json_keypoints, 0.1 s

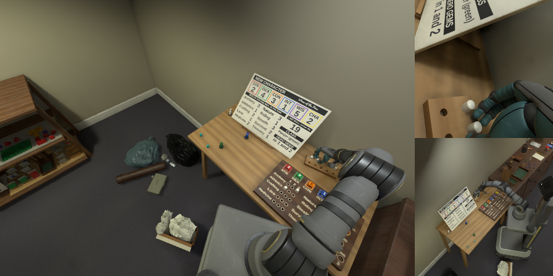R 564 -235 782, 0 0 -100, 94 34 0, 19, tips 13 24 104, 20 55 106, 6 55 106. Base. Camera 11 181 1483, 58 19 -80, 31 -95 0
{"arm": {"points": [564.1, -235.2, 901.9, 546.0, -241.8, 781.9, 582.8, -228.3, 782.0], "thumb": [12.9, 23.5, 104.3], "index": [20.5, 55.3, 105.6], "middle": [5.9, 55.4, 105.6]}, "base": [0.0, 0.0, 0.000]}

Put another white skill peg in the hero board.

{"arm": {"points": [564.0, -235.2, 901.8, 548.7, -240.8, 781.8, 579.7, -229.5, 781.8], "thumb": [12.9, 27.5, 104.3], "index": [20.5, 49.3, 105.6], "middle": [5.9, 49.4, 105.6]}}
